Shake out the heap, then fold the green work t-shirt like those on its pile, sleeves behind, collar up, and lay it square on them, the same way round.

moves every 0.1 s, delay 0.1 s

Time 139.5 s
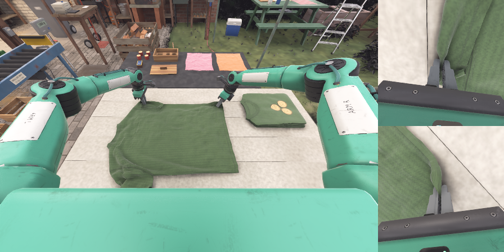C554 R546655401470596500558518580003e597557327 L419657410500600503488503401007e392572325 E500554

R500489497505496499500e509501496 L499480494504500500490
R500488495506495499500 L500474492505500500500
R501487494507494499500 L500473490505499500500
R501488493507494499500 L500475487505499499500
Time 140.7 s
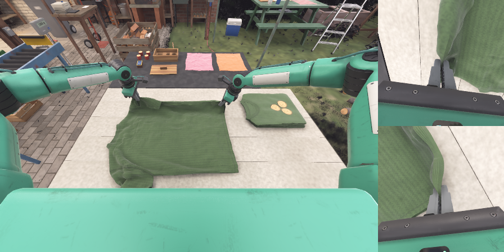C554 R547644393472594520539493592003e612546319 L419633392500597522490522403004e366554308 E500554

R501496487506495499500e511502493 L501491474505499499500
R500497486506495499500e511504493 L500493473505499499500
R501498487506495499500e511505493 L499495473504500500500
R501499487506495500500e510504493 L500497474504500500500
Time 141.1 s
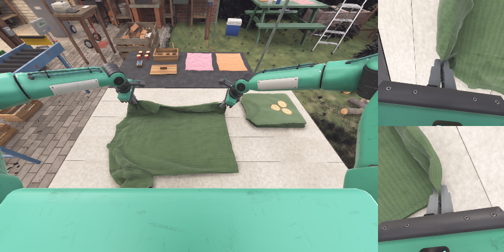C554 R547643387471592526532483593003e618545315 L419629381501596529491529405004e358552300 E500554

R501500487506495500500e511505492 L501500474504500500500
R500501487506495499500e510507493 L500502474504499500500
R501502487506495499500e510509493 L500503474504499500500
R501503487506495499500e509508493 L500506474504500500500
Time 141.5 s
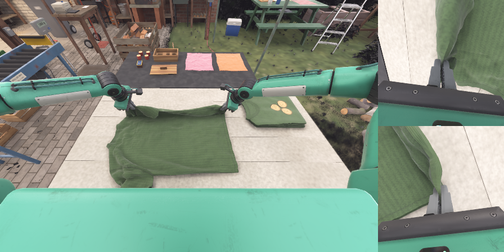C554 R547643382470590532524475594003e623547311 L419629370501594535491535407004e352553292 E500554

R501504487506495500500e509510493 L500508475505500500500e491505486
R500505488506495500500e509512493 L500511476505499500500
R500506489507495499500e510514492 L501513478505500500500
R500507490507494499500e508515493 L500516479504500500500
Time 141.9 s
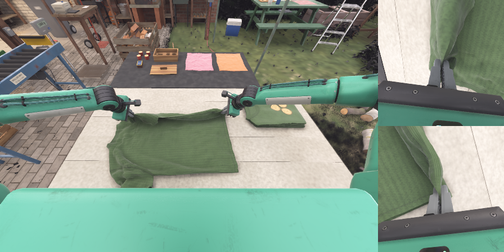C554 R547645377468587538517466592003e628551307 L419633360500591542492542409004e347555285 E500554

R500508490507494499500e508516493 L500517481505499499500
R501508491507495500500e509517492 L500519482505499499500
R501509492507494500500 L501520485505500500500
R500510494507494499500e506520492 L501522488505500500500
